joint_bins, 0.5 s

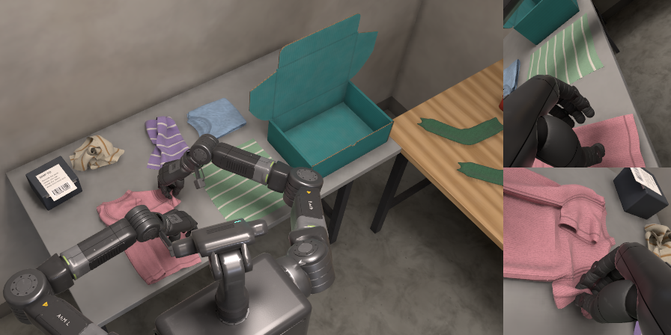R joints 63 37 -63 76 83 -59 -32, 570 -159 24, 0 0 -100, 50 87 0, 0, tips 16 44 124, 22 57 126, 2 53 126, -12 47 122, -27 49 109. L joints 83 22 -91 108 76 -52 7, 371 -81 91, 0 0 -100, -15 99 0, 35, tips 15 -22 124, 21 -71 126, 4 -72 126, -13 -72 122, -27 -74 109. Torso joints 287. Base. Camera -396 280 1560, 48 -36 -80, -57 -82 3

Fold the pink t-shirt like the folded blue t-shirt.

128 128 128 128 128 128 128 0 128 128 128 128 128 128 128 128 128 128 128 128 128 128 128 106 118 115 116 108 143 117 92 128 128 128 128 128 128 128 128 128 128 128 128 128 128 128 128 128 128 128
